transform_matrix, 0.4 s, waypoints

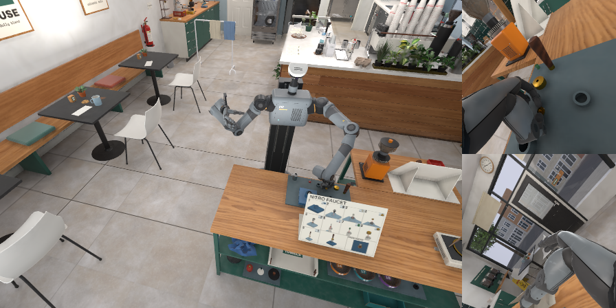R 418 -365 515, 42 91 1, 90 -42 -10, 96, tips 17 -13 122, 29 106 123, 6 107 125, -18 107 121. L 489 296 12, 1 1 -100, 45 -89 0, 3, tips 17 -31 108, 25 -58 109, 6 -44 68, -13 -40 60. Base. Camera 1649 -282 1315, -74 -8 -67, -11 99 0
right matrix: 0.083 0.904 0.418 0.418 -0.050 -0.416 0.908 -0.365 0.995 -0.097 0.011 0.515; gripper: 0.096; thumb: 0.017 -0.013 0.122; index: 0.029 0.106 0.123; middle: 0.006 0.107 0.125; ring: -0.018 0.107 0.121
left matrix: 0.892 0.451 0.009 0.489 0.451 -0.892 0.006 0.296 0.011 -0.002 -1.000 0.012; gripper: 0.003; thumb: 0.017 -0.031 0.108; index: 0.025 -0.058 0.109; middle: 0.006 -0.044 0.068; ring: -0.013 -0.040 0.060
base: 0.000 0.000 0.000

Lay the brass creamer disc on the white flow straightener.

right matrix: 0.083 0.904 0.418 0.418 -0.050 -0.415 0.908 -0.365 0.995 -0.096 0.011 0.515
left matrix: 0.954 0.301 0.011 0.508 0.301 -0.954 0.004 0.269 0.012 0.000 -1.000 0.048; gripper: 0.000; thumb: 0.018 -0.035 0.106; index: 0.025 -0.055 0.107; middle: 0.006 -0.044 0.066; ring: -0.013 -0.041 0.058
